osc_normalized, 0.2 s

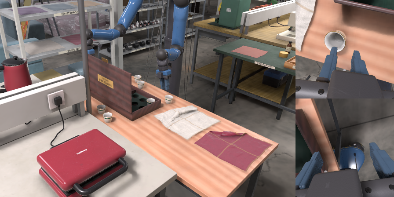R 634 -120 162, 0 0 -100, 0 -100 0, 94. L 369 393 102, -1 21 -98, 6 -98 -21, 30. Base. Camera 1582 1549 927, -59 -65 -48, -75 66 3

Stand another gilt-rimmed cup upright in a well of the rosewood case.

[0.000, 0.000, 0.000, 0.000, 0.000, 0.000, -1.00, 0.001, 0.001, -0.009, 0.000, 0.000, 0.000, 0.36, 0.000, 0.000, 0.000]
